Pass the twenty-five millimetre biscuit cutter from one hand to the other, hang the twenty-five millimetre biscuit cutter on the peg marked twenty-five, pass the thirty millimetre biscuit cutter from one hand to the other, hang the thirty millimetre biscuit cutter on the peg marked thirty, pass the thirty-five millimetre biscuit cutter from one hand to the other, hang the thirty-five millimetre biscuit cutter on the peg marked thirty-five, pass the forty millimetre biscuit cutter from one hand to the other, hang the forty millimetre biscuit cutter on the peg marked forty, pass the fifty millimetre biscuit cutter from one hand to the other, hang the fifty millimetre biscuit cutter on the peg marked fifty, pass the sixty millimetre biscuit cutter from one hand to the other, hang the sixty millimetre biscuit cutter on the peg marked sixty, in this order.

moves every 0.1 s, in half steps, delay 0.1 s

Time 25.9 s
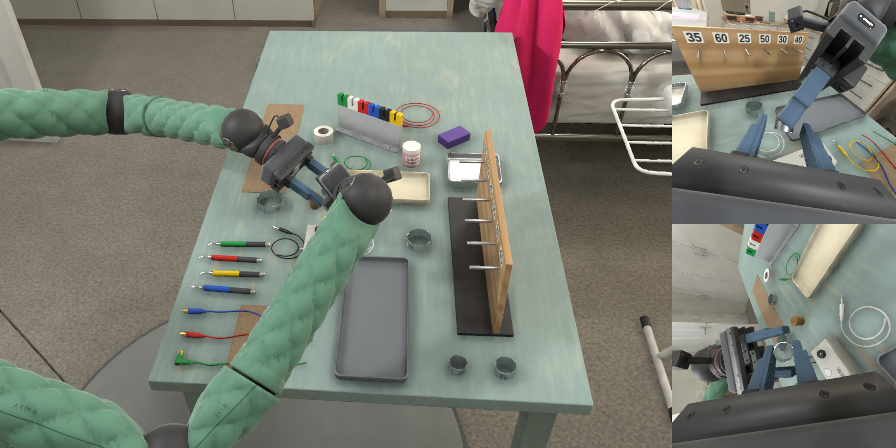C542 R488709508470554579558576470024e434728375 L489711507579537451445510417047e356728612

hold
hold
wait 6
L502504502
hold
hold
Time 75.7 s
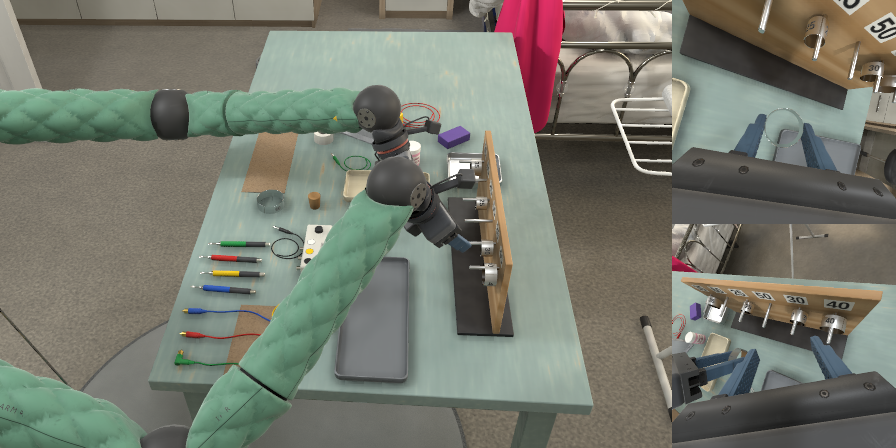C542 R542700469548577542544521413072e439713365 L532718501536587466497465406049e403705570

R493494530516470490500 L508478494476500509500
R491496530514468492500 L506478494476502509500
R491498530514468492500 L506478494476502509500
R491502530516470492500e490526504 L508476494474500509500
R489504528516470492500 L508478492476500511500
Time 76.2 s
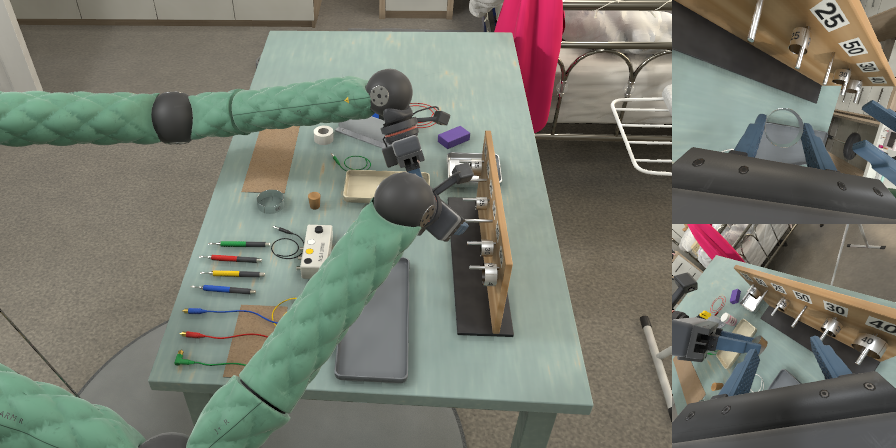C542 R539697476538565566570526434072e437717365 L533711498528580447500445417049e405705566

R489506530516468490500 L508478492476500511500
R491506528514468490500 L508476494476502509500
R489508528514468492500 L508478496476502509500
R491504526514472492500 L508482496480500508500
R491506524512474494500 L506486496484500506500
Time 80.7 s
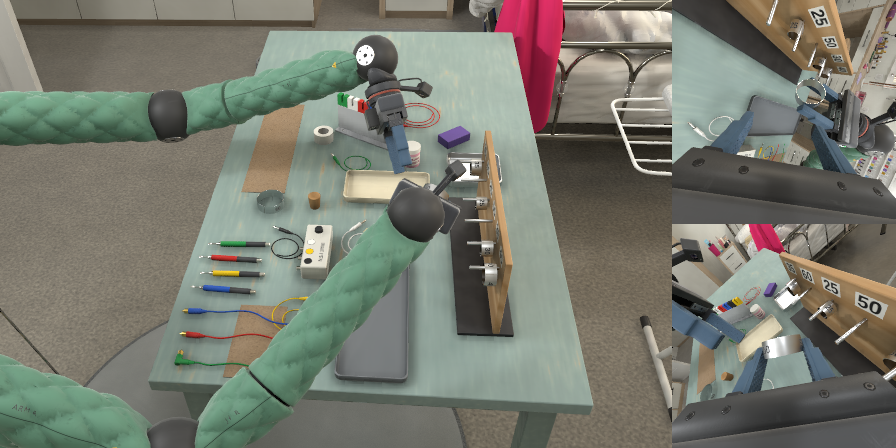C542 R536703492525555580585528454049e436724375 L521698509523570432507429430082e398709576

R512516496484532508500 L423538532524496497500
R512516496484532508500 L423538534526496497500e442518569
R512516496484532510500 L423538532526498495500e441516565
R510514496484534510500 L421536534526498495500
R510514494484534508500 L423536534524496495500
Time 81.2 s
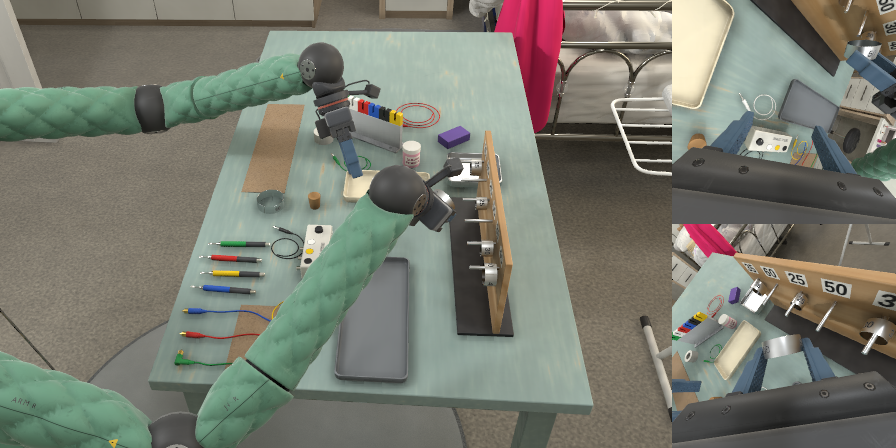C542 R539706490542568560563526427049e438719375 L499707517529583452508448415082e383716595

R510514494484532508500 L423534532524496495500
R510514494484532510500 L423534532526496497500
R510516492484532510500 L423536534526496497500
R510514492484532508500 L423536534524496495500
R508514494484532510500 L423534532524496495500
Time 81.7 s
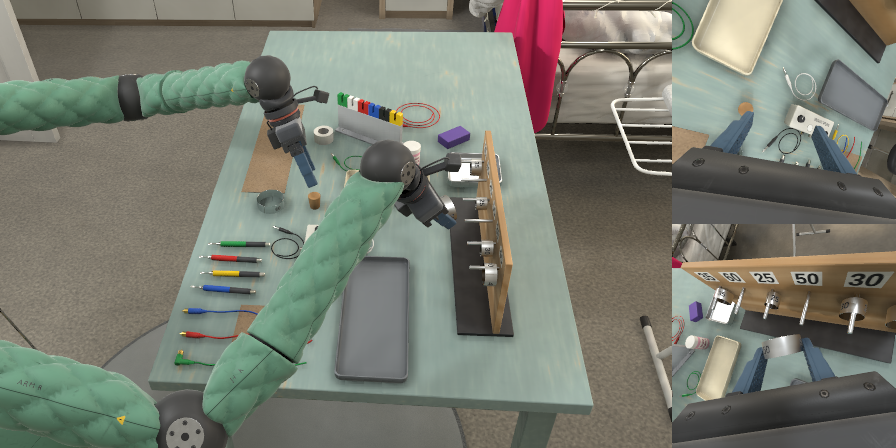C542 R541709488550579534535518408049e441714381 L476716526535590475510470405082e367717610

R506514492484534510500 L423534532526496497500
R508512490484534510500 L423532532526496497500
R506512492486530508500 L433528528522496496500
R506512492486526506500 L445524523520496498500
R506510496490520506500 L458520517514498500500
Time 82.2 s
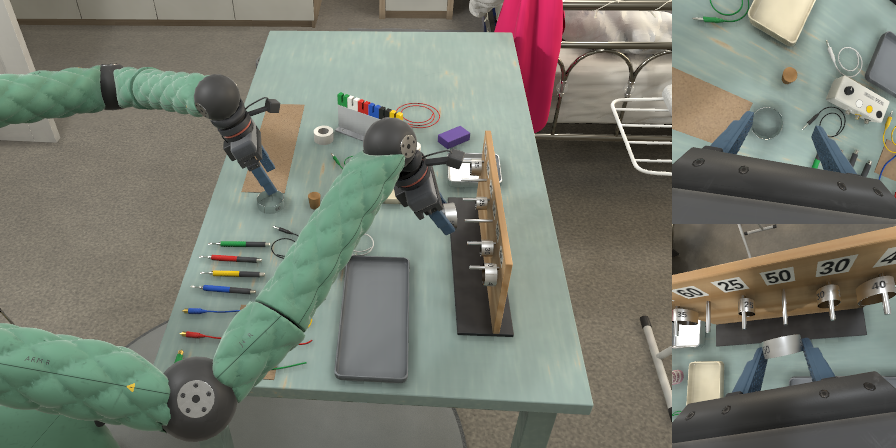C542 R542711486549587507504506400049e444708390 L455724535540591498513492401082e352716622

R506508496494514506500e506478506 L472516511510500500500
R504506496496506502500 L488510504
L498504498
R502506500500500500500
hold
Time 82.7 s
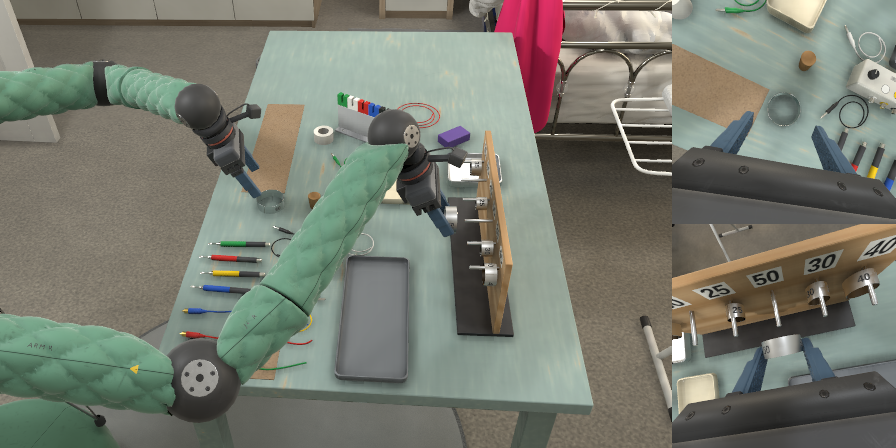C542 R543712485547588496493500400049e445704394 L448727538541591505513500401082e348715625

hold
hold
hold
hold
R504506496 L502502496
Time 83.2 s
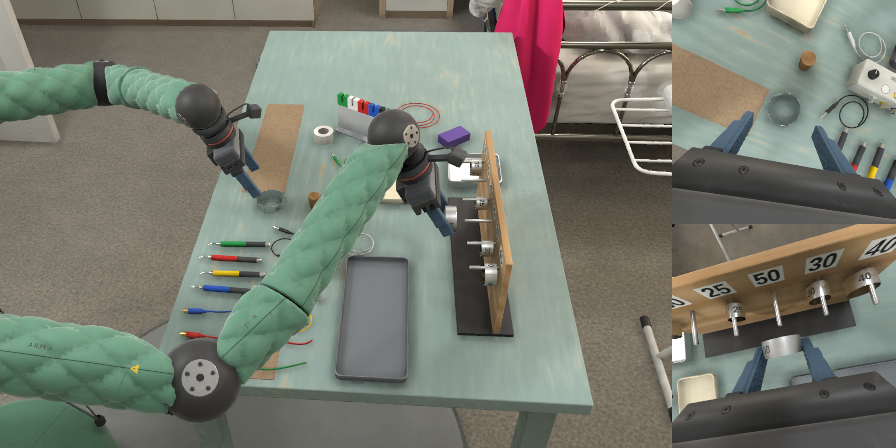C542 R543712486547588496493500400049e446704394 L448727538541591505513500401082e348715625

L504502496
R502504496 L504502496
R502504498
hold
hold
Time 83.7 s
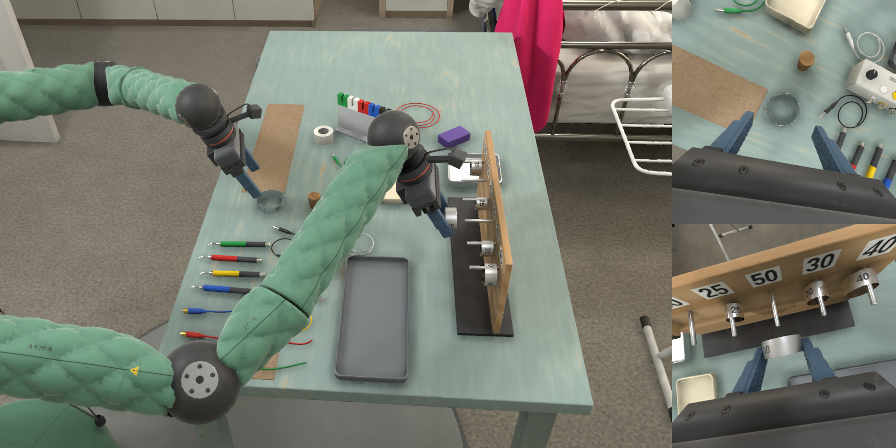C542 R543713485547588496493500400049e445705394 L448726537541591505513500401082e348715625

R524506497 L510522502
R544510495 L518542504
R552514497 L522548504
R552514497 L522548503
R548512495 L520542502
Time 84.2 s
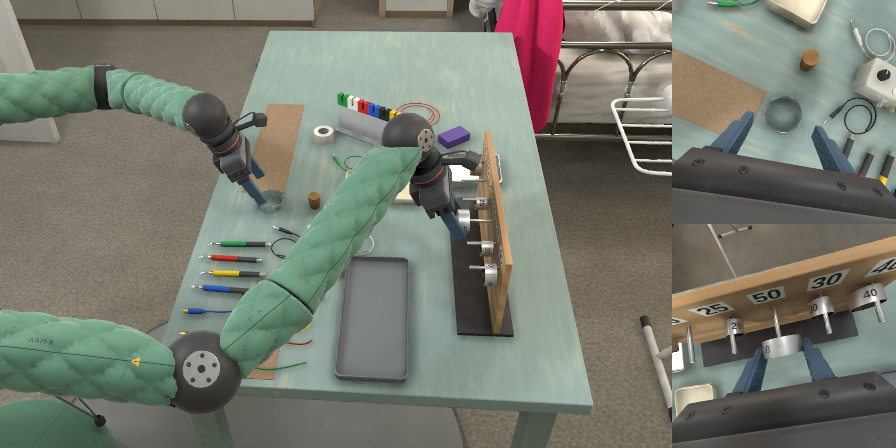C542 R550714485547588496493500400049e446702398 L451733538541591505513500401082e348717624

R538512495 L516532500
R526516497 L512526500
R514518498 L510520500
R506514498
hold
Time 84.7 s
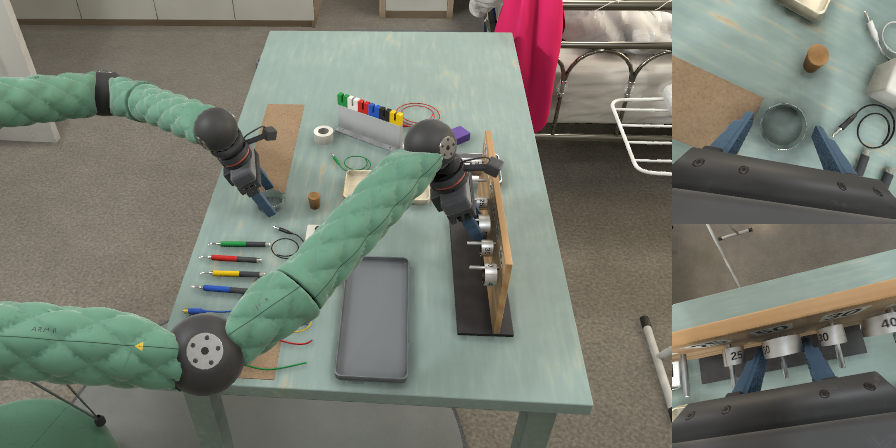C542 R558717484547588496493500400049e447700402 L454741539541591505513500401082e348721622

hold
R504504500500500500510 L502504500500500500468
R504504500500500500509
hold
hold
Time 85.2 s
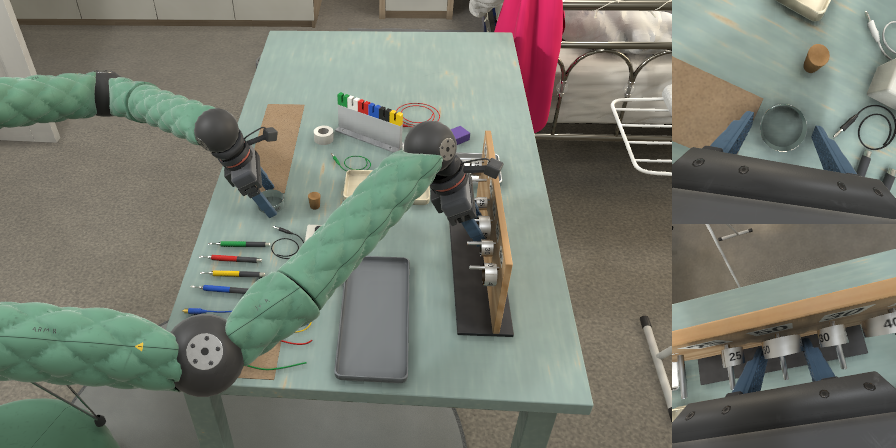C542 R558717484547588496493500400053e447700402 L454741539541591505513500401080e347721622

hold
hold
hold
hold
hold
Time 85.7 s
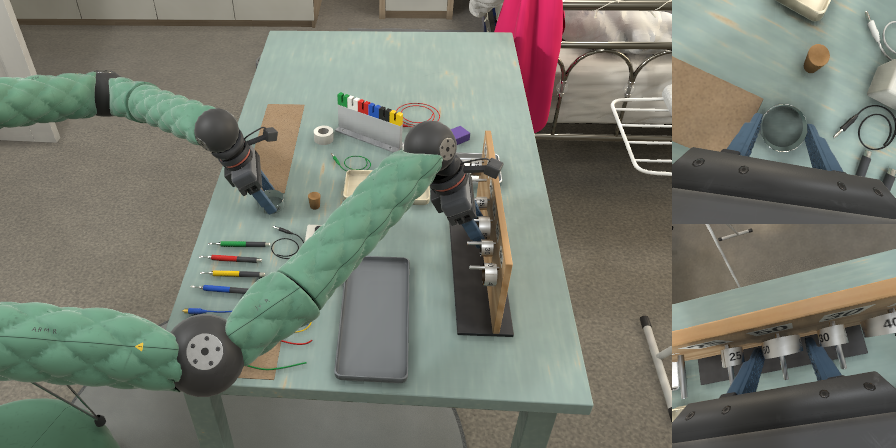C542 R558717484547588496493500400058e447700402 L454741539541591505513500401059e347721622

hold
hold
R484492500 L498482498
R462480503 L494458498
R442472509504494498500 L500438492492502502500
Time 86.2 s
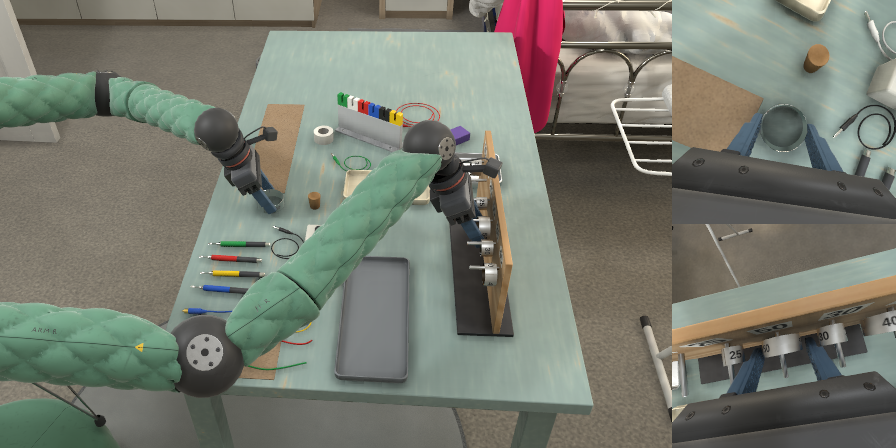C542 R557717484547588496493500400058e447700401 L454740539541591505513500401059e348720622

R432472520506484498524 L512434488482506504500
R439484527506476496500 L530454487476510507500
R445496537510468492500 L546476487470512509500
R451504537512464492500e485538452 L552486485466512509500
R451502537512464492500 L552486483466512509500
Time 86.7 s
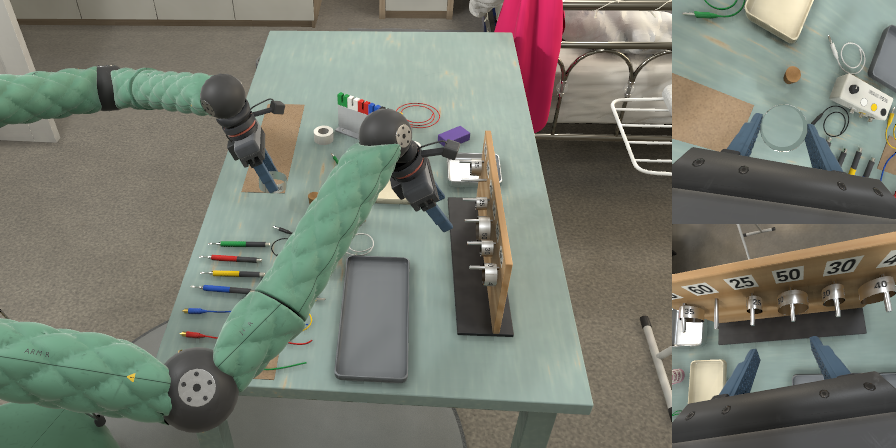C542 R540710490551585509510505401081e445706390 L459726536537592487507483402059e352717622

R449500537510464492500 L550484485466512507500
R447498539510464492500 L550482485466512507500
R447500537512464492500 L550484487466512509500
R449500535512466492500 L548486487468512509500
R447500537512464492500 L550484487468512507500
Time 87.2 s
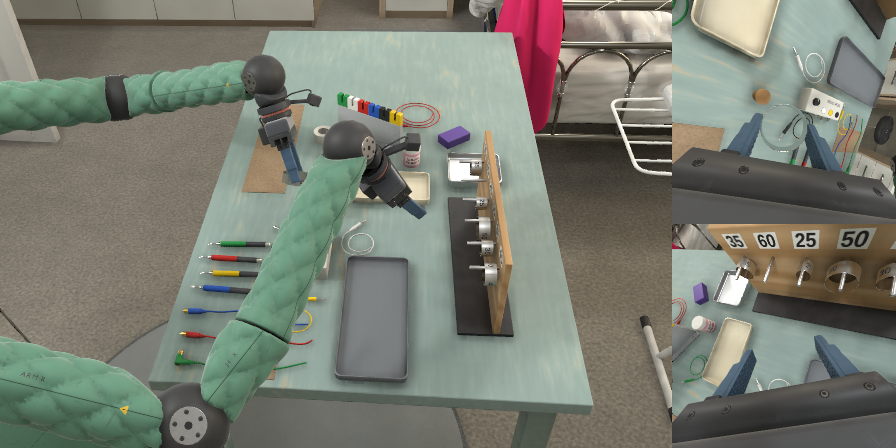C542 R525708500551579535543512410082e441714381 L472721532526585454499453412059e358721615

R447498537512464492500 L550484487468512507500
R449500533510466492500 L548484487468512509500
R447500535510464492500 L548482487466512509500
R445498535512464492500 L548482487466512507500
R447500535512466492500 L548480489468512507500
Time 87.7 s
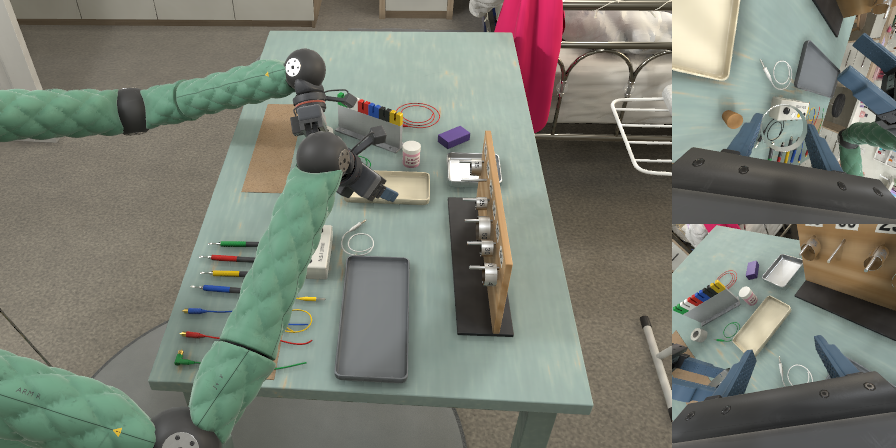C542 R508707512540569560573515434082e437722376 L486714529511565425494425434059e371726602

R449498533512468492500 L546482489470512509500
R453498529510470492500 L542484491474510507500
R451504527506472494500 L540486493480502506500
R445508527504474498500 L544486495484490508500
R478506514502486500500 L522496490492494506500
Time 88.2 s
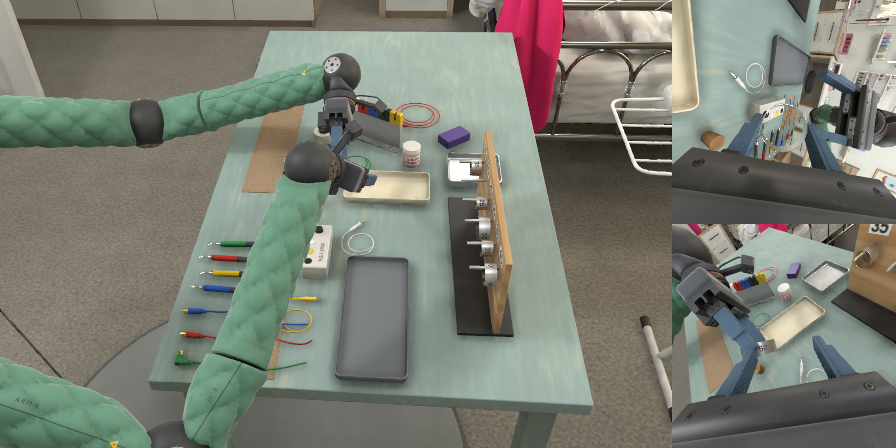C542 R495706519529561574588513455082e435726375 L495709527499545411492411455059e381725591

hold
R502504500500496500500 L504504500
hold
hold
L502504500
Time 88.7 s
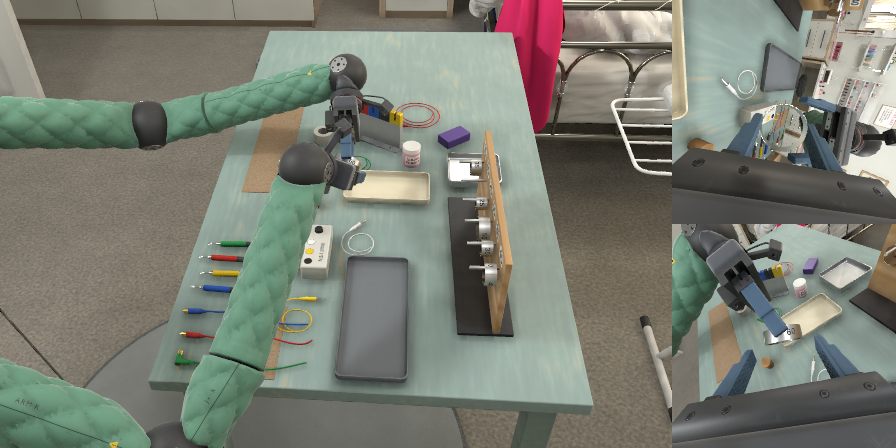C542 R494706520526560576590513459082e435726375 L497709526499543410494410457059e381725591

hold
R502504502 L502504502
hold
hold
R502502500
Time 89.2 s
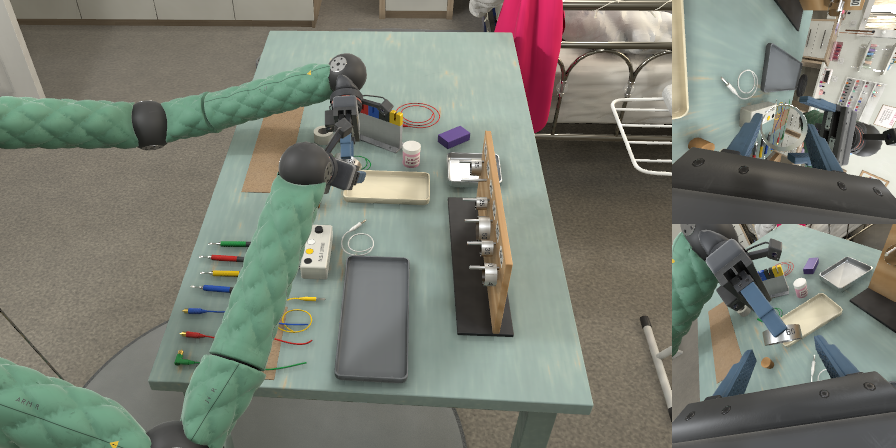C542 R494706520526560576590513459082e435726375 L497709527499543410494410457059e381725591

hold
hold
hold
R506514512
R511522524
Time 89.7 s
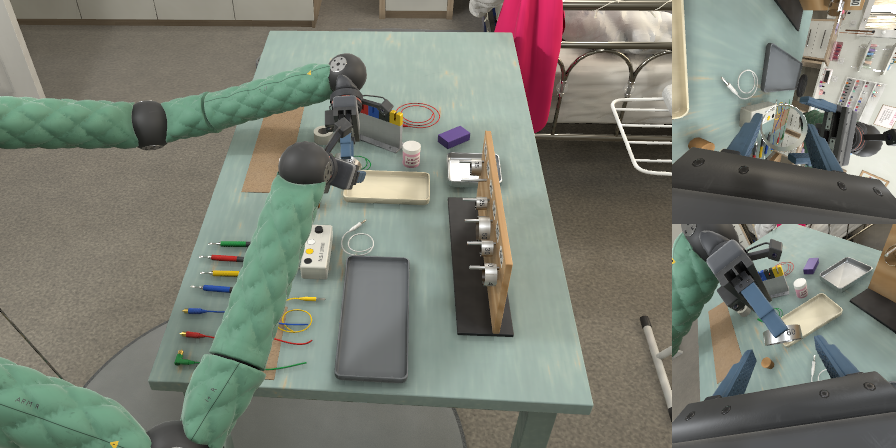C542 R494705520526560576590513459082e435726375 L497709527499543410494410457059e381725591

R513526526
R513524524
R508518520
R506514514
R504510506
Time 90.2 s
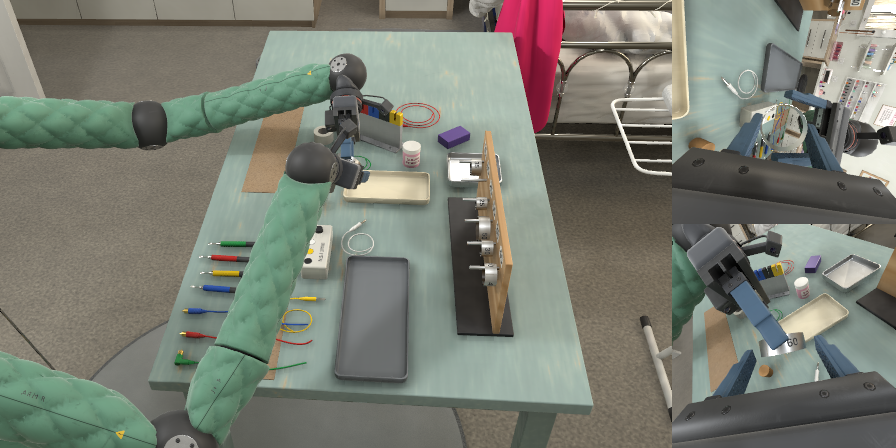C542 R496710527525560576590513459082e435727380 L497709527499543410494410457059e381725591

hold
R502504498500500502468
hold
hold
hold
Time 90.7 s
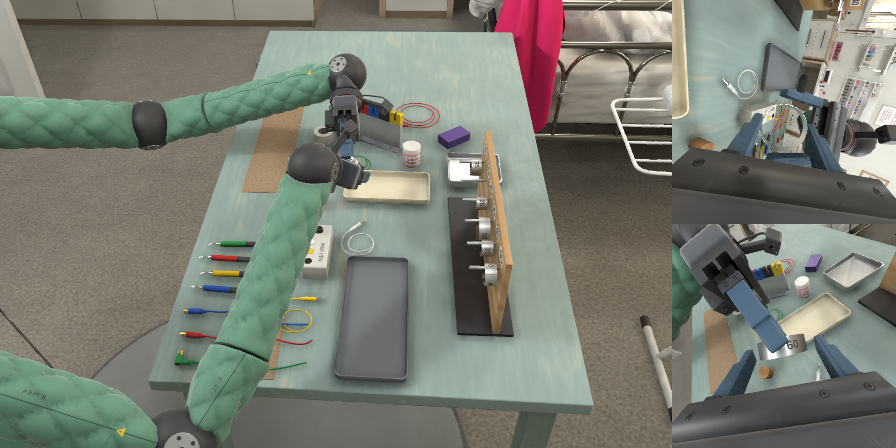C542 R496711527525560576590514459081e435728381 L497709527499543410494410457059e381725591

hold
hold
hold
hold
L502504500500500500523
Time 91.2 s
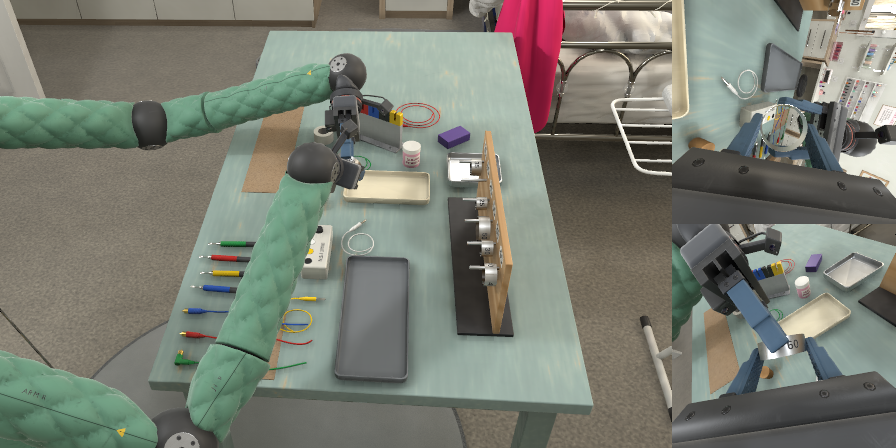C542 R496711527525560576590514459059e435728381 L497709527499543410494410457059e381725591

hold
hold
L504504500
L504504500
hold
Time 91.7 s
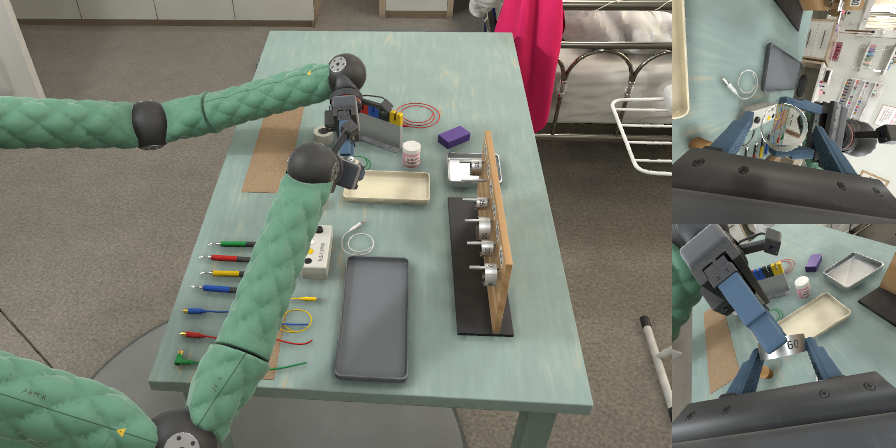C542 R496711527525560576590514459059e435728381 L497709527500543410494410457082e381725591

R502500494500502500500 L502498510
R502492484500504500500 L503490528
R512490480498510502500 L503484548504498500528
R530498487494518506500 L501482560514496496500
R544506493492526508500 L497490556522492494500
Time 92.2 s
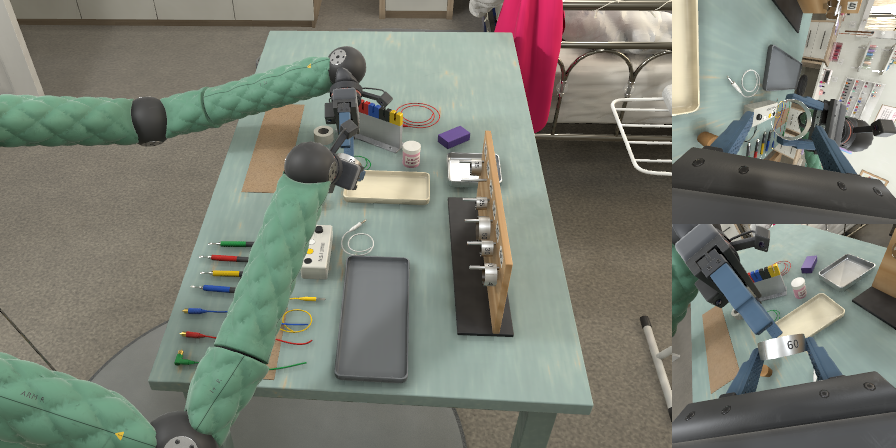C542 R497709525528561574589514456059e435727379 L497706533500544410494411456085e380723594

R552506493490530508500 L497500546528490491500
R554508491488532508500 L497506534532490491500
R556506489488534508500 L497504532534488491500e473476543
R554506489490534508500 L495508532534488491500
R552508489490534510500 L495506532534490491500
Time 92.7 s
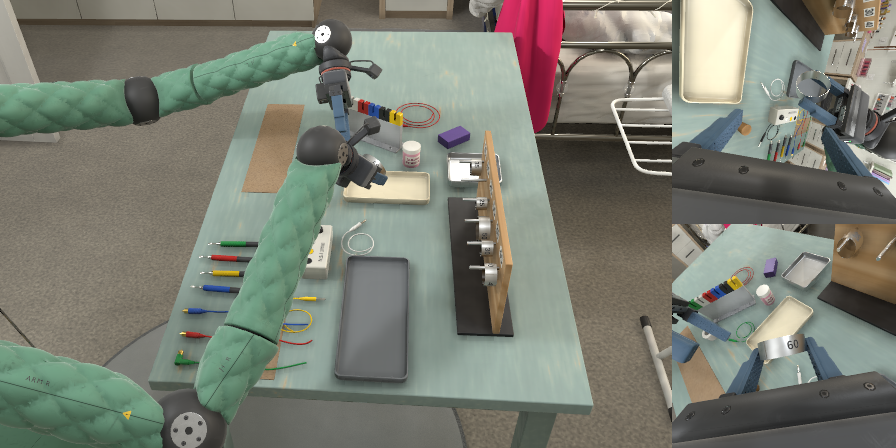C542 R510710522541570559572515432059e439721386 L495705545512566426492426433110e375715604

R552506491490534510500 L497504532532490491500
R552506491490534508500 L497504532532488491500
R552506489488534508500 L495506534532488491500
R550508489488534508500 L495502532534490491500
R552506489490534508500 L495502534534490491500
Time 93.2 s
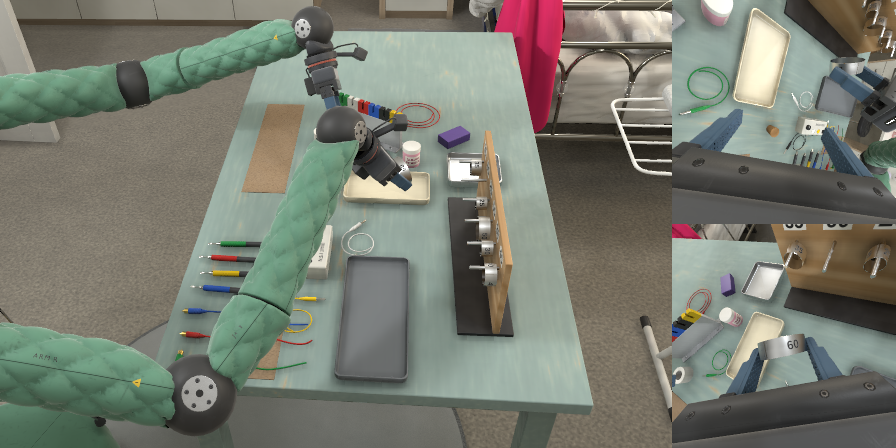C542 R523711520550578537545513412059e442714397 L493706554525583451495450413110e370709612

R550508489490532508500 L495504532532490491500
R550506489490532510500 L495502536532488491500
R548506489490532510500 L495500534532488491500
R548504489490532508500 L495502532532490491500
R544506489490530506500 L497500530530490491500
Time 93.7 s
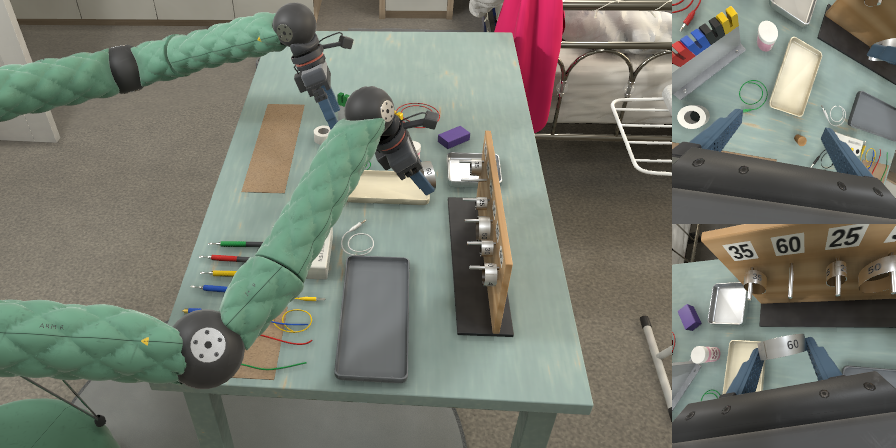C542 R537712517550585513514507401059e445705411 L491705564536591482502480402110e365702619

R536506493492526506500e507454534 L497500524524492493500
R528506493494520506500e507456522 L498502518518494496500
R518502496496512504500e504468508 L500502512512496498500
R510504498
hold
